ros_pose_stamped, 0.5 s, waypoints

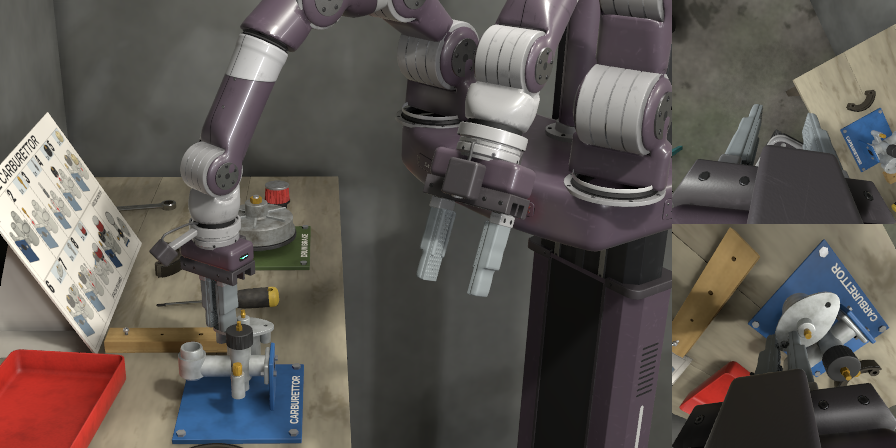R 496 -111 925, -2 0 -100, -38 92 0, 13. L 442 324 1153, 39 14 -91, 34 -94 0, 49. Base. Camera 1027 1010 1583, -50 -78 -39, -84 54 0
right_pose: {position: {x: 0.4955, y: -0.1111, z: 0.9250}, orientation: {x: 0.194, y: -0.981, z: 0.000, w: 0.009}}
right_gripper: {position: 0.0128}
left_pose: {position: {x: 0.4420, y: 0.3239, z: 1.1532}, orientation: {x: -0.963, y: -0.166, z: -0.211, w: 0.034}}
left_gripper: {position: 0.0491}
base: {forward: 0.0000, left: 0.0000, turn_left: 0.000}

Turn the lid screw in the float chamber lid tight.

right_pose: {position: {x: 0.4960, y: -0.1114, z: 0.9252}, orientation: {x: 0.646, y: -0.763, z: -0.006, w: 0.007}}
left_pose: {position: {x: 0.4424, y: 0.3238, z: 1.1531}, orientation: {x: -0.963, y: -0.167, z: -0.211, w: 0.034}}
base: {forward: 0.0000, left: 0.0001, turn_left: 0.000}
